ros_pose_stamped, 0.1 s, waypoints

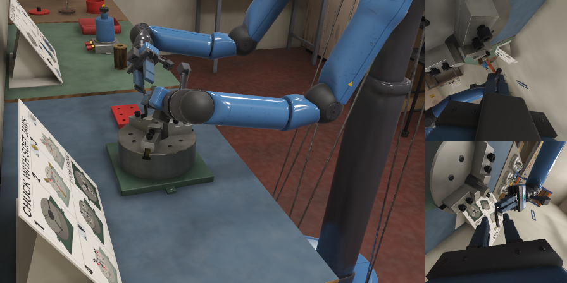R 604 -64 222, 13 94 -31, -57 32 75, 31. L 606 23 205, 32 -89 -32, 81 8 58, 8. Base. Camera 783 1073 685, -28 -83 -49, -96 29 6
right_pose: {position: {x: 0.6040, y: -0.0640, z: 0.2217}, orientation: {x: -0.209, y: 0.781, z: 0.543, w: 0.227}}
right_gripper: {position: 0.0311}
left_pose: {position: {x: 0.6058, y: 0.0233, z: 0.2051}, orientation: {x: 0.656, y: 0.477, z: -0.165, w: 0.561}}
left_gripper: {position: 0.0078}
base: {forward: 0.0000, left: 0.0000, turn_left: 0.000}

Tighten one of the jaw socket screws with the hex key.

right_pose: {position: {x: 0.6068, y: -0.0374, z: 0.2130}, orientation: {x: -0.214, y: 0.782, z: 0.539, w: 0.228}}
left_pose: {position: {x: 0.6059, y: 0.0237, z: 0.2051}, orientation: {x: 0.656, y: 0.477, z: -0.166, w: 0.561}}
left_gripper: {position: 0.0000}
base: {forward: -0.0001, left: 0.0001, turn_left: -0.001}
